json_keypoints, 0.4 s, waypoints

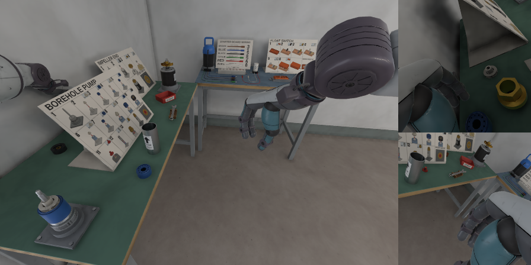R 615 -121 211, -1 0 -100, 91 42 0, 34, tips 21 31 153, 34 85 155, 9 85 154. L 943 669 77, 1 0 -100, -98 -20 -1, 72, tips 21 -11 153, 34 -104 155, 9 -104 155. Base. Camera 253 6 494, 80 6 -60, 7 -100 0
{"right": {"points": [615.5, -121.4, 331.3, 590.6, -132.2, 211.3, 639.3, -109.5, 211.2], "thumb": [21.3, 30.8, 153.1], "index": [33.6, 85.1, 154.6], "middle": [8.7, 84.8, 154.1]}, "left": {"points": [942.1, 669.2, 196.8, 897.8, 659.8, 76.5, 988.4, 677.9, 77.2], "thumb": [21.0, -11.4, 153.3], "index": [33.8, -104.0, 154.9], "middle": [8.6, -104.3, 154.9]}, "base": [0.0, 0.0, 0.000]}

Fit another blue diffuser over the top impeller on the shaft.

{"right": {"points": [614.9, -121.7, 331.6, 589.8, -132.4, 211.7, 638.8, -109.6, 211.5], "thumb": [21.2, 30.9, 153.1], "index": [33.4, 85.6, 154.7]}, "left": {"points": [947.3, 670.9, 172.0, 903.3, 662.9, 51.5, 993.9, 681.0, 52.6], "thumb": [21.1, -11.9, 153.3], "index": [33.8, -103.5, 154.9], "middle": [8.6, -103.8, 154.9]}}
